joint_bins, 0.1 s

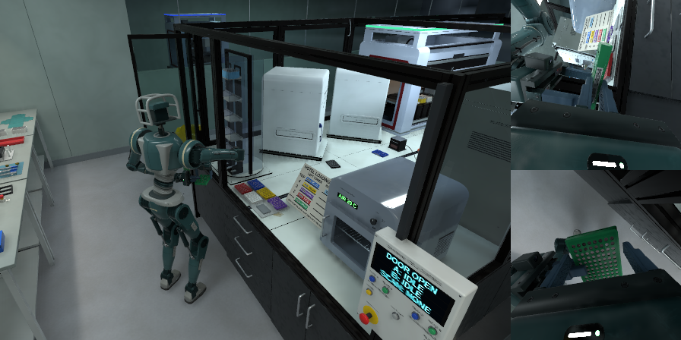R joints 75 31 -98 125 -110 84 77, 305 -75 110, -1 0 -100, 31 -95 0, 94. L joints 9 40 -70 111 5 15 106, 271 -49 98, 30 -95 1, 1 -1 -100, 13. Torso joints 456. Base. Camera -1261 -1384 1254, 77 43 -48, 49 -87 0

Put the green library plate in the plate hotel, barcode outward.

130 133 130 134 131 130 129 218 125 129 132 129 129 127 127 16 128 128 128 128
